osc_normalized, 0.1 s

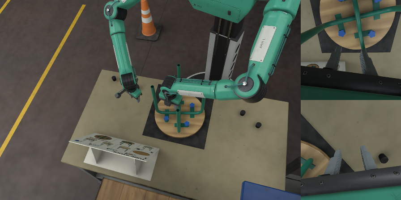R 515 -285 115, -1 1 -100, -14 -99 -1, 43. L 493 -34 225, -1 -1 -100, -11 99 0, 42. Base. Camera 1001 336 1431, -35 -35 -87, -55 83 -12

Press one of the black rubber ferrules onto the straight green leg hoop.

[0.000, 0.000, 0.000, 0.000, 0.000, 0.000, 0.23, -0.040, 0.056, 0.131, -0.001, 0.004, 0.154, 0.24, 0.000, 0.000, 0.000]
